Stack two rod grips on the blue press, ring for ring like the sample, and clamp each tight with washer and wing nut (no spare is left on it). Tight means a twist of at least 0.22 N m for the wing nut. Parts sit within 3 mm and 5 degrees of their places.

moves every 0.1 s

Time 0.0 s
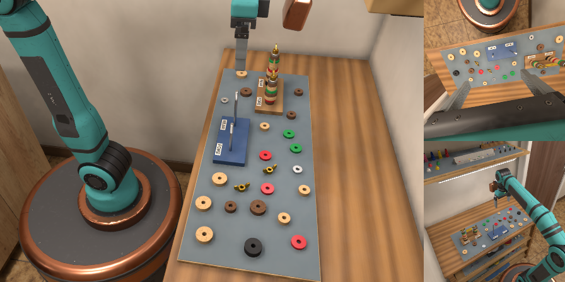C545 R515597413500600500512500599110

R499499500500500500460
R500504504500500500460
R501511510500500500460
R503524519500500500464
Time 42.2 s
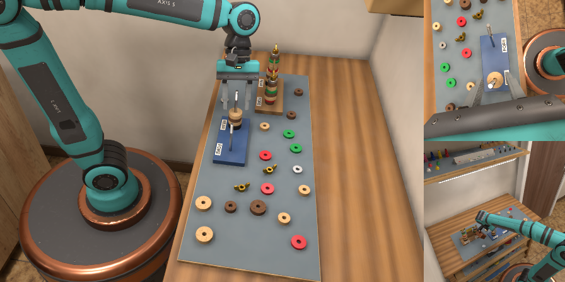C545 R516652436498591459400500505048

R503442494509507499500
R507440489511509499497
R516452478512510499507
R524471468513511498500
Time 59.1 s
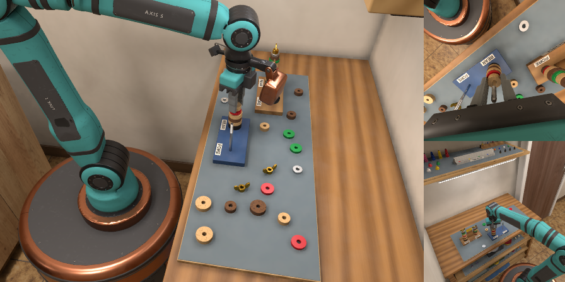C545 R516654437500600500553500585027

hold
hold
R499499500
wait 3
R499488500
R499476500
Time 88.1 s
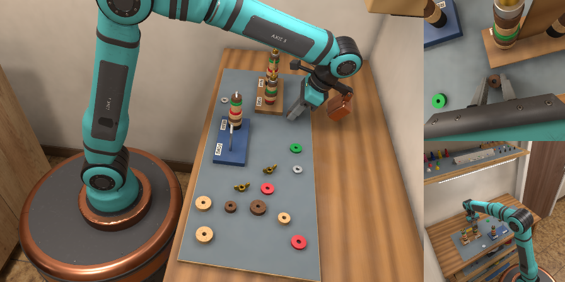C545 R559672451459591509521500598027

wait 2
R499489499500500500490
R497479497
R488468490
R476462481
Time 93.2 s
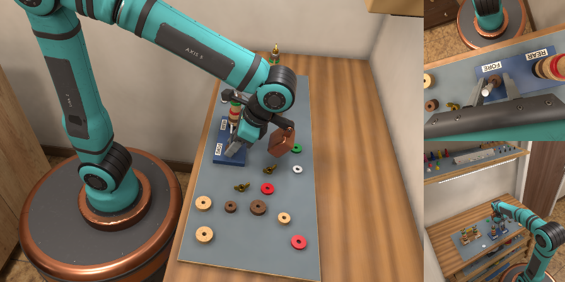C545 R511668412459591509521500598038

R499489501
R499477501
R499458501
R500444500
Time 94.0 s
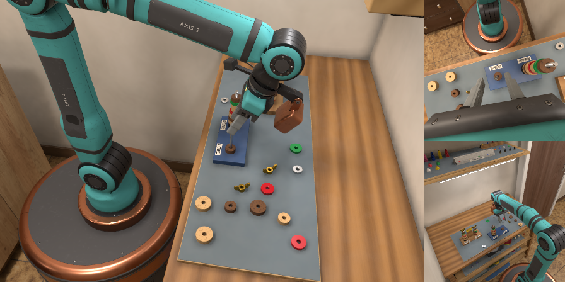C545 R513644410459591509521500598045

R535508450
R538525445
R538533445
R536536447
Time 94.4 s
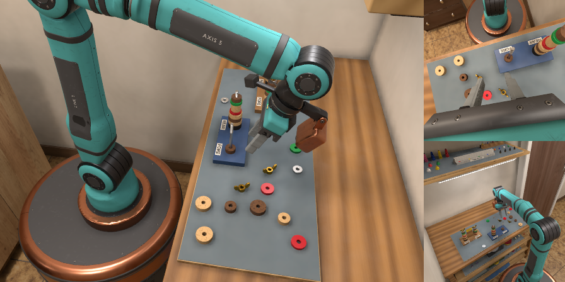C545 R524648394459591509521500598045

R529538457
R521539469
R512534482
R505527492
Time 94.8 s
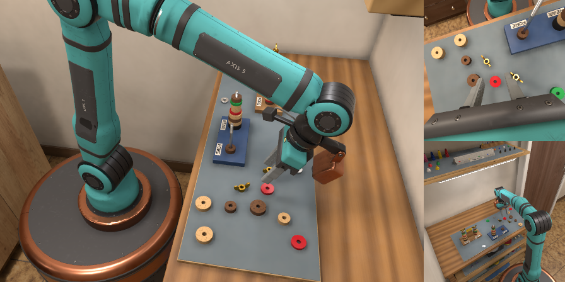C545 R532660383459591509521500598045

R502517497
hold
hold
hold
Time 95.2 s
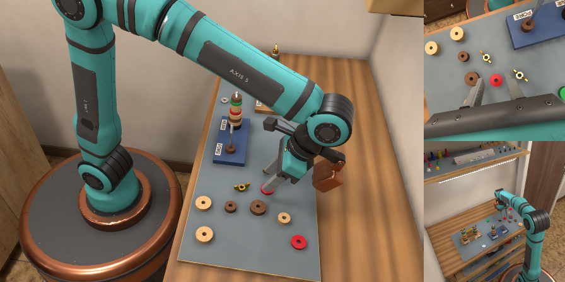C545 R532665382459591509521500598045

hold
R499507501
R499515501
R499520501
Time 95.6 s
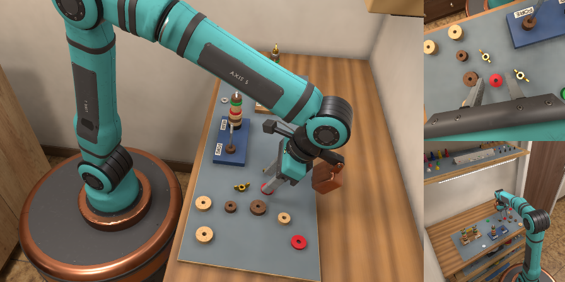C545 R532667382459591509521500598045

R499519501
R499514501
hold
R499504501
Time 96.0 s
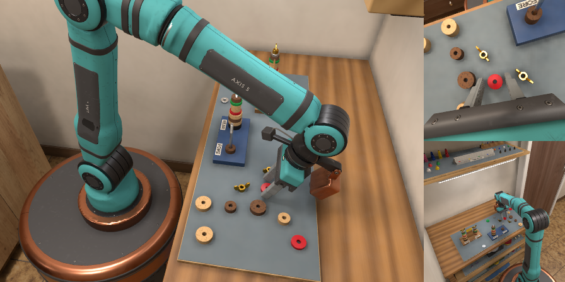C545 R532672382459591509521500598045

hold
hold
R500499500500500500479
hold
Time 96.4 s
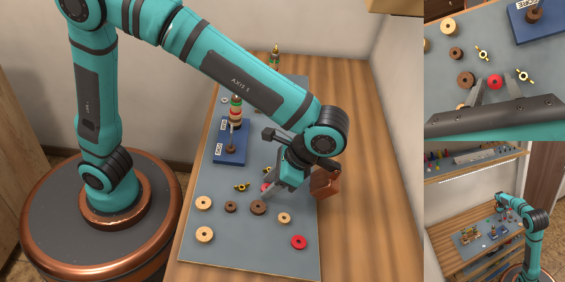C545 R532672382459591509521500598033

hold
hold
R499499501
hold
R499499501500500500490
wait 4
R498490503
R495480506500499500500
R488468516500498500500
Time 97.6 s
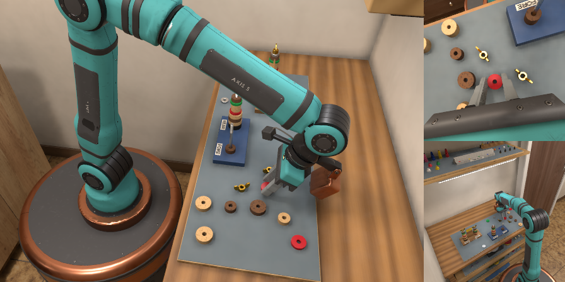C545 R532671382459591509521500598031

R480461526500496500500
R474456535500494500500
R470453540500493500500
R469451543500492500500
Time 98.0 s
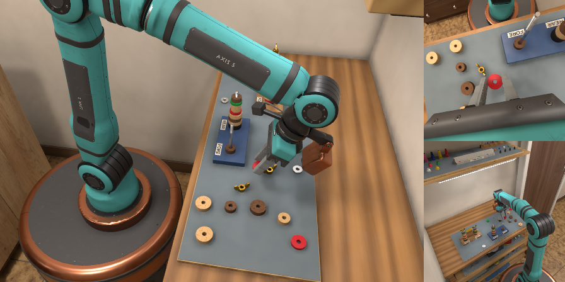C545 R526658391458591506516500599031

R468450543500493500500
R468450543500493500500
R469453541501493500500
R473467536501494500500
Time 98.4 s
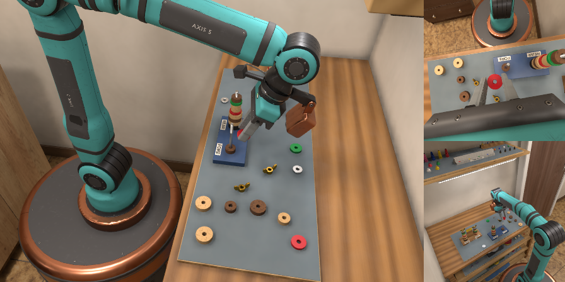C545 R516644404458591503508501600031

R478483530
R485499520500498501500
R492508511
R496509504
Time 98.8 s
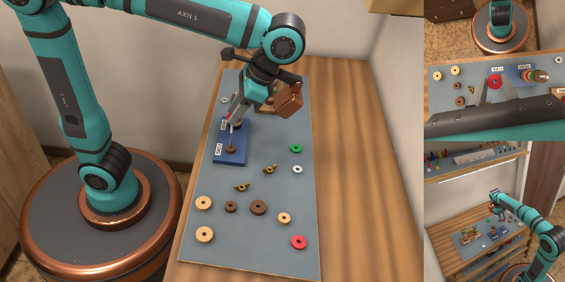C545 R511640412458591501504500600031

hold
hold
hold
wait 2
R499501500
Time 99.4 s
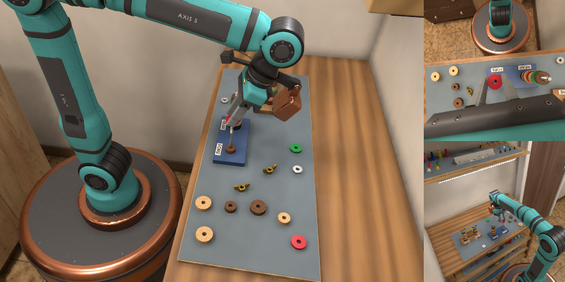C545 R510642412458591501504500600031

R499503500
R499505500
R499506501
R499505501
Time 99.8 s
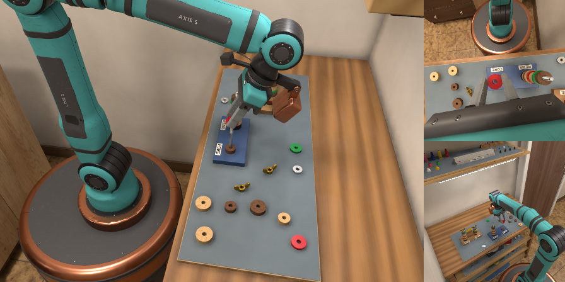C545 R511644412458591501504500600031

hold
R499501500
R499500500
hold
hold
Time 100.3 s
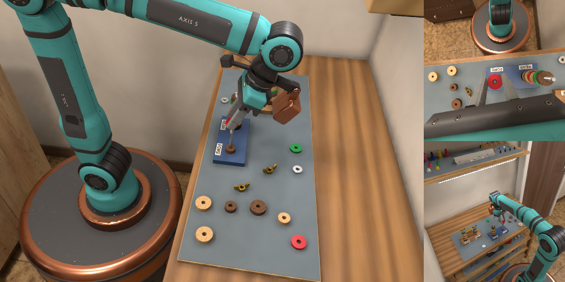C545 R510645412458591501504500600031

R499508500
R499517500
R499531500
R500540500
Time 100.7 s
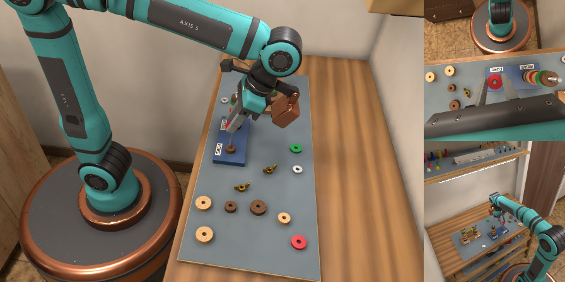C545 R510649412457590501504500600031

R499543501
R499540501
R499531501
R499521500
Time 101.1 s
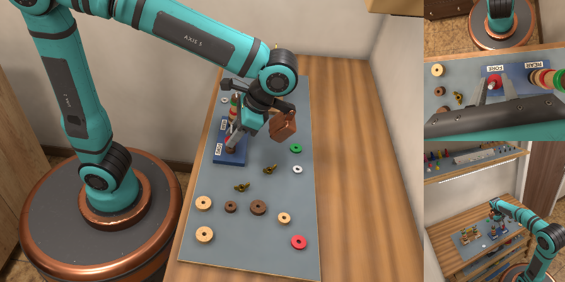C545 R510662412457590501504500600031

R499512500
R499506500500500499515
R499502500500500499512
hold
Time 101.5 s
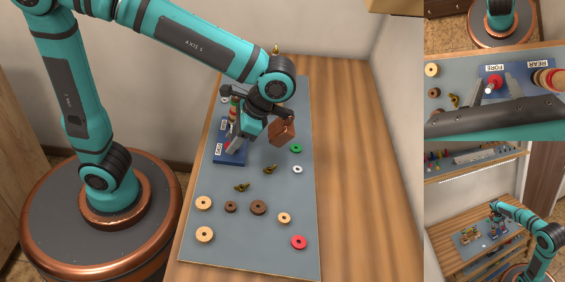C545 R510665412458591501504500600044

hold
hold
hold
R499489500500499500500
R499478500500498499500
